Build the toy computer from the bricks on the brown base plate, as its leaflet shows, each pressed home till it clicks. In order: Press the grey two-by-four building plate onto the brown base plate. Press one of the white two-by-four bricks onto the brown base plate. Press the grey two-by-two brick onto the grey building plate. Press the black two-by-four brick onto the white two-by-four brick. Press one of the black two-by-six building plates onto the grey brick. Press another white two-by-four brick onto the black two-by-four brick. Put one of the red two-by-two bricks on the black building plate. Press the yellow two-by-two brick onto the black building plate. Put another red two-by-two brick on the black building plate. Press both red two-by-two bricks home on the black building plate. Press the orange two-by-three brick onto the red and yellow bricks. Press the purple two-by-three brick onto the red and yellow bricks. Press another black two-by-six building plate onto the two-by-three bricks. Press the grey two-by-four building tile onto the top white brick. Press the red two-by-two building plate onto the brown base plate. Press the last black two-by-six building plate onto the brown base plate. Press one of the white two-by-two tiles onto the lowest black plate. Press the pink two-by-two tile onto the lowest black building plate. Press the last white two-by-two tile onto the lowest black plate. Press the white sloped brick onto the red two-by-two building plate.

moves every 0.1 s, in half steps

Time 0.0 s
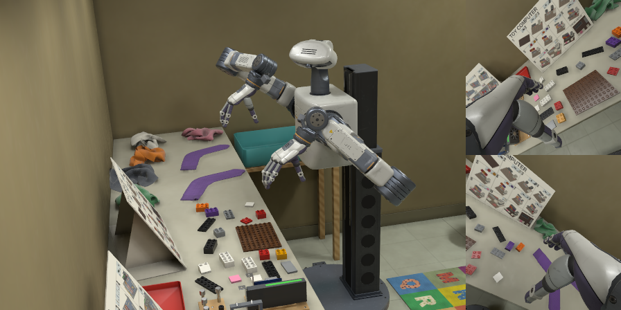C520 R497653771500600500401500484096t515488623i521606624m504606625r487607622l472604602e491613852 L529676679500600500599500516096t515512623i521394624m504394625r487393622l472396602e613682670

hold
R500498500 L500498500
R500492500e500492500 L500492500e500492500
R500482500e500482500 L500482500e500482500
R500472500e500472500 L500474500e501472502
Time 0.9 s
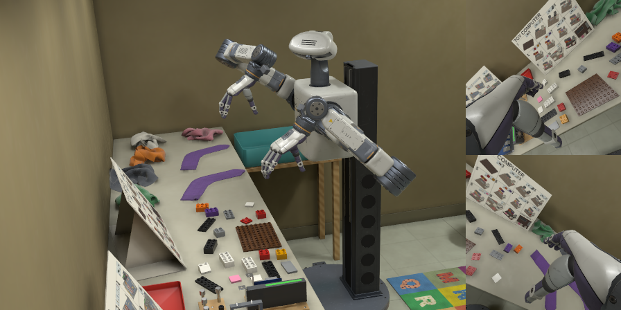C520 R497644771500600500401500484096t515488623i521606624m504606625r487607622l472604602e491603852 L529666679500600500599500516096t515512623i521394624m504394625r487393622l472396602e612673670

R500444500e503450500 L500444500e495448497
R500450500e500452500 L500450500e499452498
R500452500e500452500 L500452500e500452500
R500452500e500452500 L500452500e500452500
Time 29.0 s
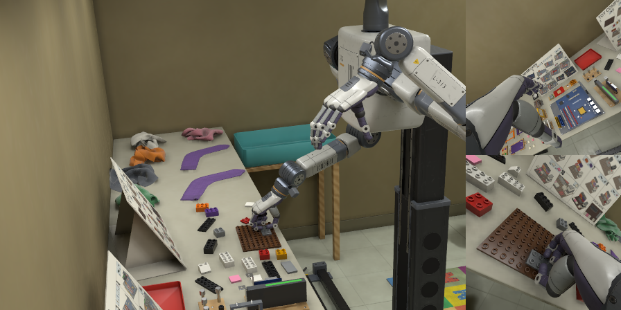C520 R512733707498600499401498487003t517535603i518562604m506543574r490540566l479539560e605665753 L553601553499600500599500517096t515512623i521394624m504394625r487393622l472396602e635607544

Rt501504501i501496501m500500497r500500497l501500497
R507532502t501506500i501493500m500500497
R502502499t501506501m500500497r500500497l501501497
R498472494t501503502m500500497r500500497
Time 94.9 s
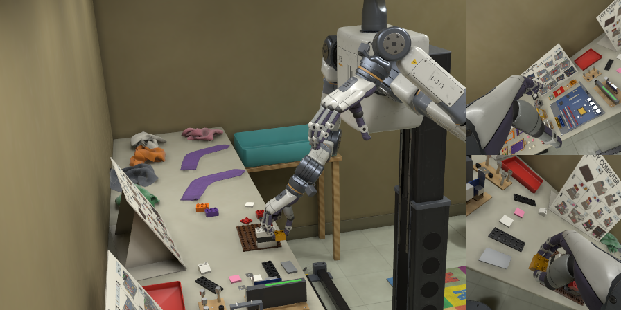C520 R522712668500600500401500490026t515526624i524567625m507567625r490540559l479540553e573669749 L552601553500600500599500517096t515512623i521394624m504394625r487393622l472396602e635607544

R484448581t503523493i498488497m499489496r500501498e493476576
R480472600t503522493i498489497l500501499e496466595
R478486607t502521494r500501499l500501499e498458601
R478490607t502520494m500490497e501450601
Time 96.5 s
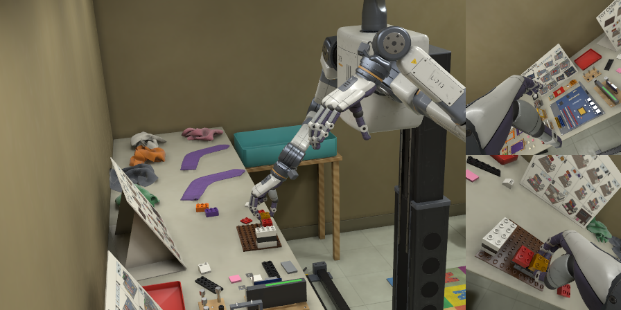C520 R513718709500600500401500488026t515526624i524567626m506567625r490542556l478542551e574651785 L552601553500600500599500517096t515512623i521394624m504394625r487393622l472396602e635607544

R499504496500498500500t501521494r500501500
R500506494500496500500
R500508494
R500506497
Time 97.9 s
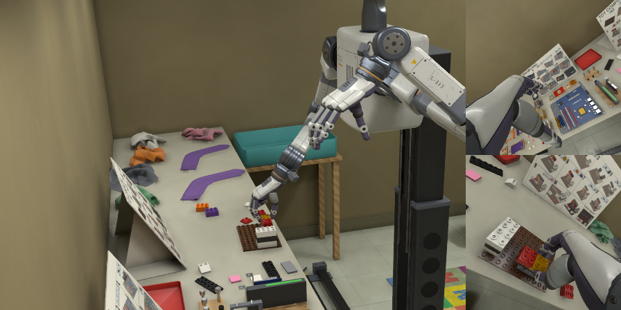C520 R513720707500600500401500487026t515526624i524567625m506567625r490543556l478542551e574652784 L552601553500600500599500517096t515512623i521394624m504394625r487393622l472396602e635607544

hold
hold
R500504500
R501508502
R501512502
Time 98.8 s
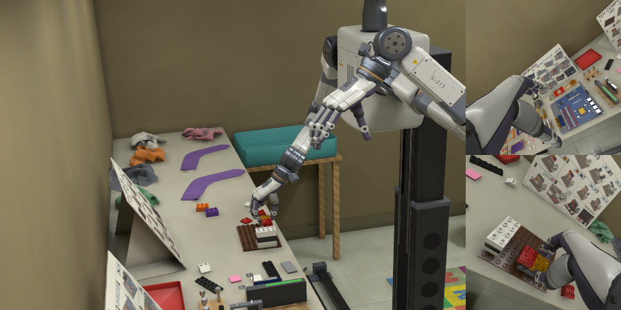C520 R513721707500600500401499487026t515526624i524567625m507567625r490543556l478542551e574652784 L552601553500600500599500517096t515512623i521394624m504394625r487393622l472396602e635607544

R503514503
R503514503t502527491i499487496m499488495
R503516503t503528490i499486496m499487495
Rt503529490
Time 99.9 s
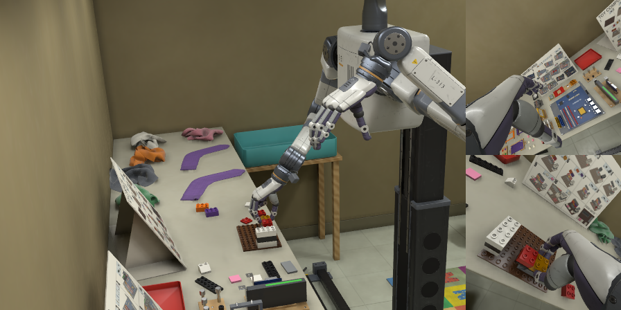C520 R513721707500600500401500487027t515525624i524567625m506567625r490543556l478542551e574652784 L552601553500600500599500517096t515512623i521394624m504394625r487393622l472396602e635607544

R500500500t500496500i500504500m500504500
R500490500t500495500i500506500m500506500r500499502l500499501
R500480506t501495500r500500504l501497503
R496478527500498500500t501497500r500499503l500499504
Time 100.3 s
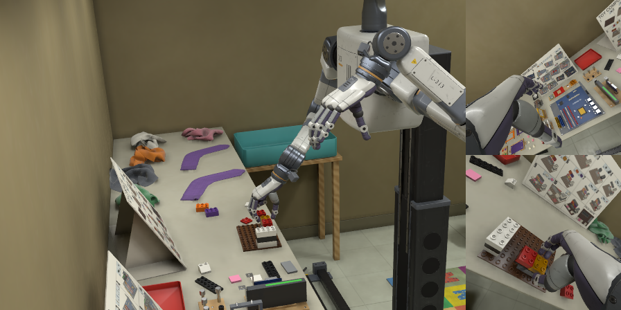C520 R513719707500600500401500487038t514520624i524573625m506573625r490542558l478540552e574651784 L552601553500600500599500517096t515512623i521394624m504394625r487393622l472396602e635607544

R496484551500496500500t500499500r500498506l500499503
R493498569500494500500r500498505l500501504
R492508577500492500500r500499505l501499504
R493516582500494500500t500501500r500500502l501499504
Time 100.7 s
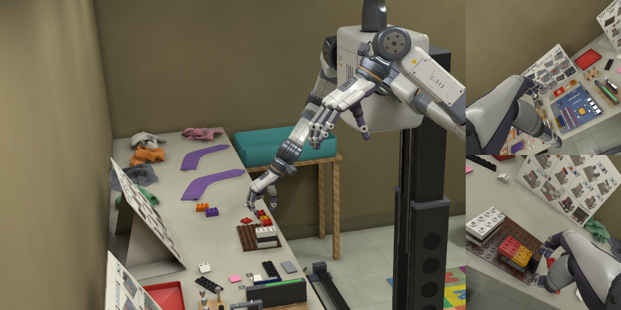C520 R512718719500600500401500484040t515519624i524574625m506574625r490540564l478540557e574642793 L552601553500600500599500517096t515512623i521394624m504394625r487393622l472396602e635607544

R493516582500494500500r500500502e495440546
R493516579500494500500
R492516575500494500500
R495518556500494500500
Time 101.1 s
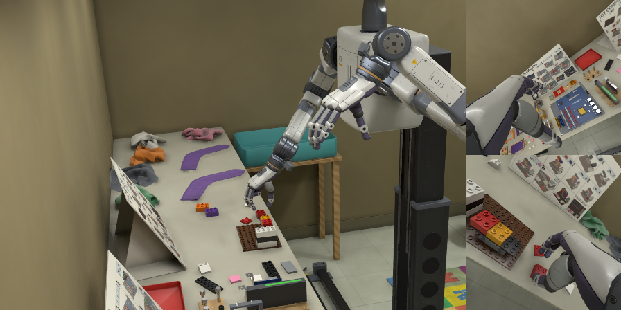C520 R511721735500600500402500479039t515519624i524574625m506574625r490540566l479539559e573631801 L552601553500600500599500517096t515512623i521394624m504394625r487393622l472396602e635607544

R497518537
R500514516
hold
R500500500
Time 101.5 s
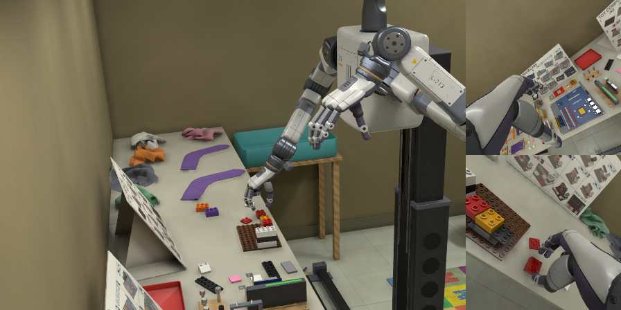C520 R510723739500600500403500478039t515519624i524574625m506574625r490540566l479539560e574630802 L552601553500600500599500517096t515512623i521394624m504394625r487393622l472396602e635607544

hold
R500500500
R500506500
R500516500
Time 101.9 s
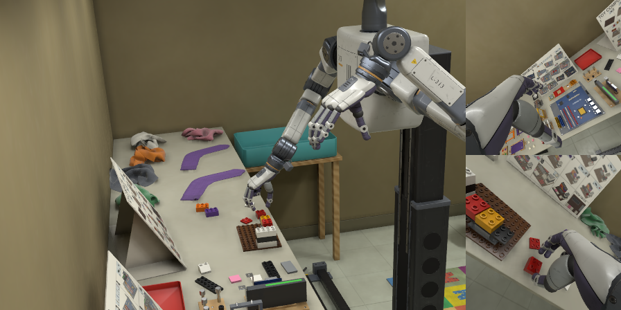C520 R510724739500600500402500478039t515519624i524574625m506574625r490540566l479539560e574630802 L552601553500600500599500517096t515512623i521394624m504394625r487393622l472396602e635607544

R500524500
R500526497
R500524500
R500520500
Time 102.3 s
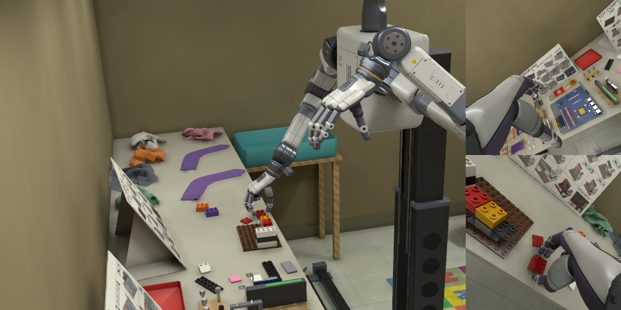C520 R510729739500600500402500478039t515519624i524574625m506574625r490540566l479539560e575633800 L552601553500600500599500517096t515512623i521394624m504394625r487393622l472396602e635607544

R500514500
hold
hold
hold
Rt500510500i500490500m500490500
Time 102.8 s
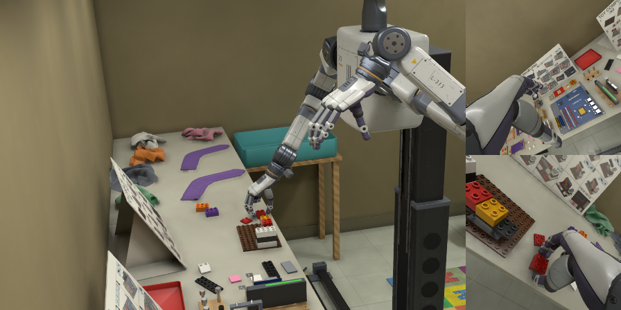C520 R510730739500600500403500478039t515519624i524574625m506574625r490540566l479539560e575634800 L552601553500600500599500517096t515512623i521394624m504394625r487393622l472396602e635607544

Rt501508499i500497500m500497500r500500499l500500499
Rt500503500i500497500m500498500r501500500l500501500
Rt500505499i500497499m500498499
Rt501517496i499489498m500490498r500500498l501500498
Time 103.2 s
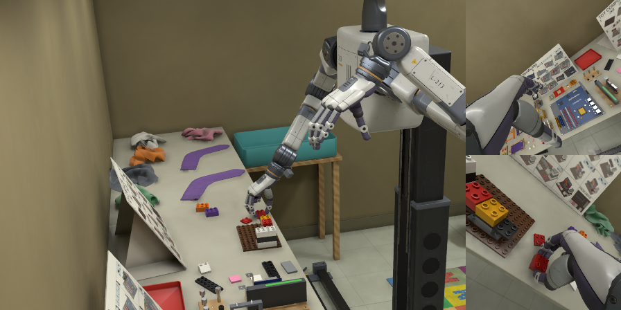C520 R510730739500600500402500478030t515525624i524569625m506570625r491540566l479539559e575634800 L552601553500600500599500517096t515512623i521394624m504394625r487393622l472396602e635607544

Rt503529490i498484496m499485495r499500497l501500497
R500492500t504532488i498484495m499485494
R500480497t504533488i498483495m499484494r500500497l500500497
R501466486500504500500r500500497
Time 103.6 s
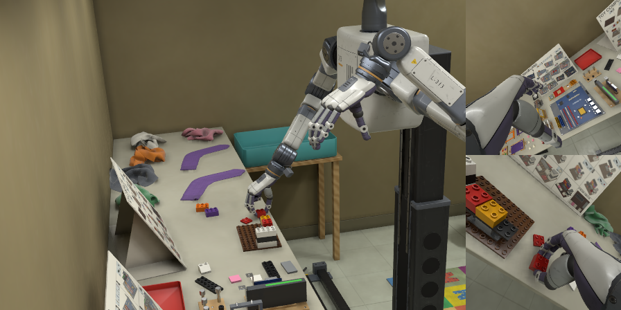C520 R510728739500600500402500478026t515527624i524567625m506567625r490540563l479539556e575633800 L552601553500600500599500517096t515512623i521394624m504394625r487393622l472396602e635607544

R502454465500506500500t503531488l500500498
R504450439500508500500t503529489i498485495m500486494r500500497l501501498
R506452414500508500500t503527491i498486496m500487495l501501498e492538472
R509462409500508500500t503525492i498487497m499488496r500501497l500501498e493552461
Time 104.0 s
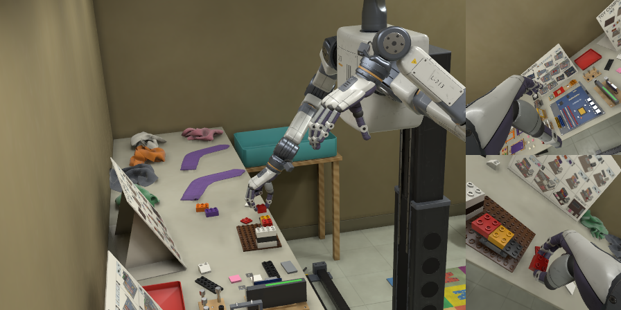C520 R511719729500600500402500483026t515527624i524567625m507567625r490540559l479540553e574636798 L552601553500600500599500517096t515512623i521394624m504394625r487393622l472396602e635607544

R507474418500508500500t502523493i498488497m499489496l500501498e495554457
R505490441500508500500t502522493i499488497
R503506469t502520494i499489497m500490497r500501499l500501499
R502514490
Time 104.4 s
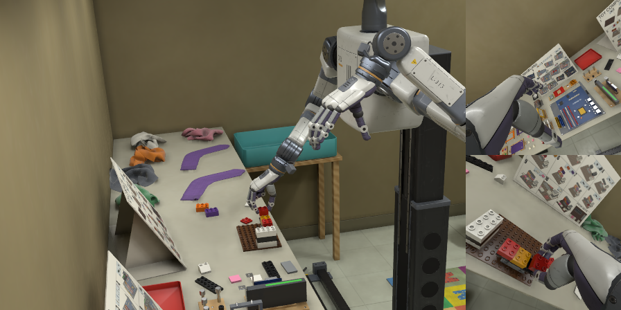C520 R512717716500600500401500487026t515526624i524567626m506568625r490541557l479541551e574645791 L552601553500600500599500517096t515512623i521394624m504394625r487393622l472396602e635607544

Rt502519495i499490497m500491497r500501499
R500504500r499501499
Rt502520494m499490496
hold
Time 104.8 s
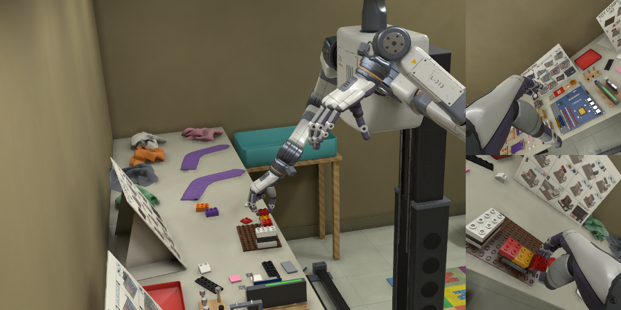C520 R512718716500600500401500487026t515526624i524567625m507568625r490542556l478542551e574645791 L552601553500600500599500517096t515512623i521394624m504394625r487393622l472396602e635607544

hold
R500504497500502500500t502522493i498489497m500490496r500501500
R500508494500504500500t502523493m500489496
R500508494i498488497
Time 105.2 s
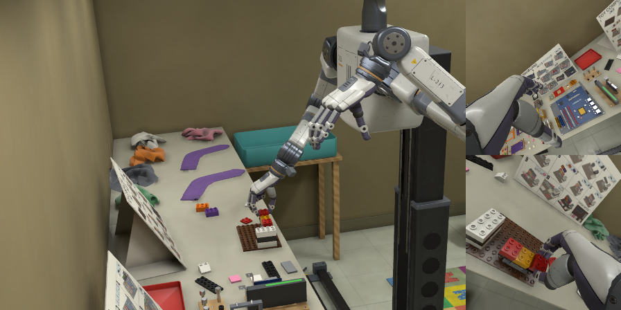C520 R512719716500600500401500489026t515526624i524567625m507567625r490543556l478542551e574646790 L552601553500600500599500517096t515512623i521394624m504394625r487393622l472396602e635607544

R500506497t502524492
R500508500
R500510500
hold
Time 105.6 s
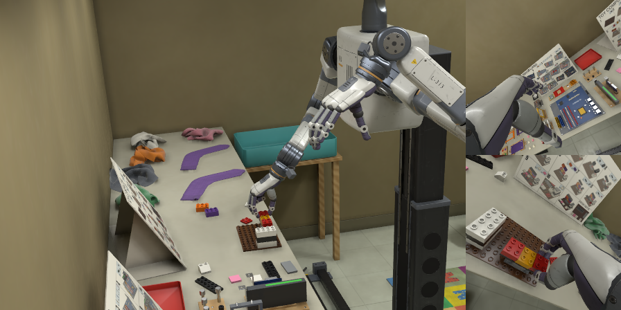C520 R512720715500600500401500489026t514526624i523567626m507567625r490543556l478542551e575647789 L552601553500600500599500517096t515512623i521394624m504394625r487393622l472396602e635607544

Rt503523493
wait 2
Rt501512497i499494498m499494498
R500502500t500501500i500500501m500499500
Rt500498500i500502500m500502500
Rt500496500i500504500m500504500
Rt500490500i500511499m500510500r500499502l500499501
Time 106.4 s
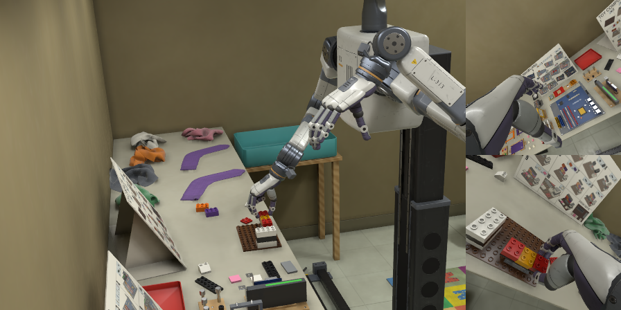C520 R512720715500600500401500489031t514523624i523569626m507570625r490543556l478542551e575647789 L552601553500600500599500517096t515512623i521394624m504394625r487393622l472396602e635607544

R500498500t501490500m500510500r500499504l500500503
R500488500t501493500m500506500r500499503l500499504
R500478500t501498500i500502500r500499506
R500472500r500499505l501498505
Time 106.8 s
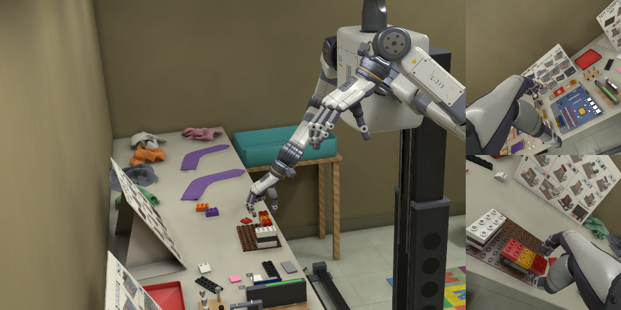C520 R512718715500600500401500489050t515514624i523579625m507579625r490541561l478541555e575647789 L552601553500600500599500517096t515512623i521394624m504394625r487393622l472396602e635607544

R500472500500498500500r500499505l501498503
R498478501500488500500r500500502l501499503
R499488498500478500500r500500502
R500496497500468500500r500500501
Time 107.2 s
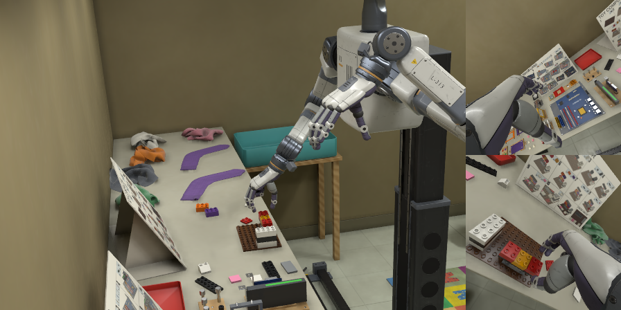C520 R512714715500600500402500482049t515514624i523579625m507579625r490540565l479539559e573644792 L552601553500600500599500517096t515512623i521394624m504394625r487393622l472396602e635607544

R500498494499462498500l500500501
R500498494497458500500
R501500492497458500500
R502500490498460501500
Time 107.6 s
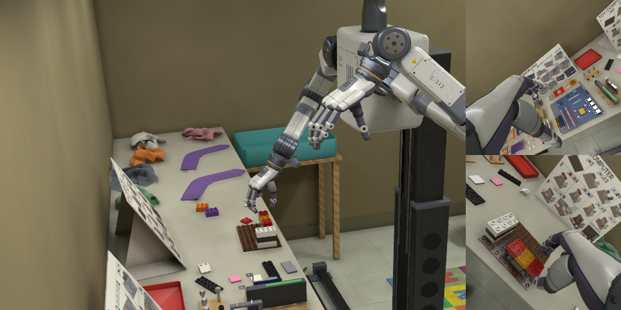C520 R512714714500600499410500456049t515514624i523579625m507579625r490540566l478539560e568637796 L552601553500600500599500517096t515512623i521394624m504394625r487393622l472396602e635607544

R501500489500460500500
R503500487499458498500
R501500486497458500500
R501500486497460500500
